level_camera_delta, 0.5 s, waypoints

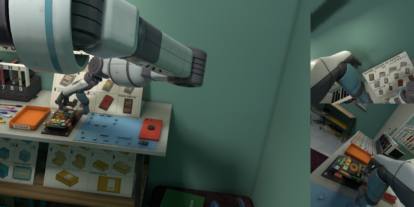R -305 672 1295, -2 100 1, -98 -2 21, 29, tips 24 23 135, 25 91 133, 8 54 93. L -343 198 1366, 0 100 0, -2 0 -100, 119, tips 22 14 152, 30 -130 154, 6 -130 154. Camera 707, 3 42 91, 100 -7 0

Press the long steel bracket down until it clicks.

R503490500499500498502t500500499i498505505m500500500 L500500502
